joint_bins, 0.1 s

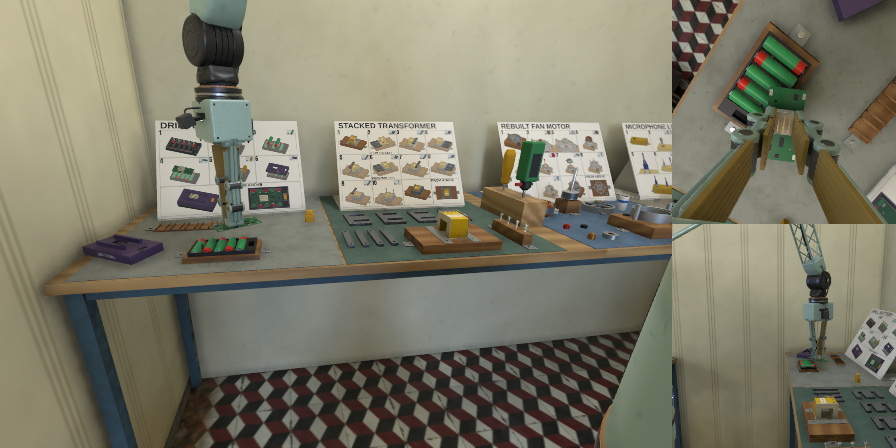R joints -39 52 101 -1 26 -79, 653 495 75, 1 0 -100, 88 48 1, 23. Torso joints 226. Base. Camera -56 375 294, 93 -16 -33, -16 -99 1

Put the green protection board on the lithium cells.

124 128 129 126 128 160 25 128 128 128 128
